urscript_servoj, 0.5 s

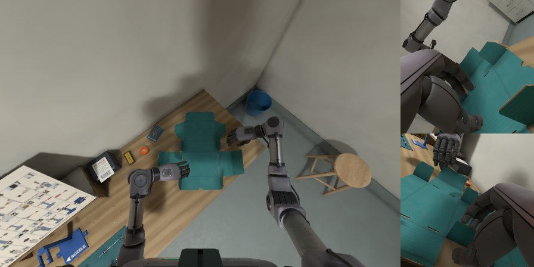R joints 16 13 85 70 -103 -74, 441 -187 106, -15 32 -94, 3 95 31, 40, tips 15 20 124, 23 74 125, 5 74 125, -13 74 122, -34 75 109. L joints -22 2 124 60 -83 -93, 297 93 99, 31 -37 -88, 5 93 -37, 40, tips 15 -19 124, 23 -74 125, 5 -74 126, -13 -74 122, -34 -75 109. Torso joints 684. Base. Head 0 69. Camera 216 0 851, 36 0 -93, 0 -100 0
servoj([0.2835, 0.2270, 1.4851, 1.2245, -1.7958, -1.2945]) # right
rq_move(150) # right
set_thumb([0.015, 0.020, 0.124]) # right
set_index([0.023, 0.074, 0.125]) # right
set_middle([0.005, 0.074, 0.125]) # right
set_ring([-0.013, 0.074, 0.122]) # right
set_little([-0.034, 0.075, 0.109]) # right
servoj([-0.3901, 0.0358, 2.1629, 1.0557, -1.4418, -1.6175]) # left
rq_move(150) # left
set_thumb([0.015, -0.019, 0.124]) # left
set_index([0.023, -0.074, 0.125]) # left
set_middle([0.005, -0.074, 0.126]) # left
set_ring([-0.013, -0.074, 0.122]) # left
set_little([-0.034, -0.075, 0.109]) # left
set_torso([0.684])
set_base([0.000, 0.000, 0.0000])
set_head([0.0010, 1.2015])

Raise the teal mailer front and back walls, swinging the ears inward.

servoj([0.5920, 0.0061, 1.0081, 0.8967, -1.8258, -1.2892]) # right
rq_move(149) # right
set_thumb([0.015, 0.019, 0.124]) # right
set_little([-0.033, 0.075, 0.109]) # right
servoj([-0.7326, 0.0626, 2.2879, 1.0958, -1.0934, -2.1020]) # left
rq_move(151) # left
set_middle([0.005, -0.074, 0.125]) # left
set_little([-0.033, -0.075, 0.109]) # left
set_base([0.000, 0.000, -0.0001])
set_head([-0.0001, 1.2014])
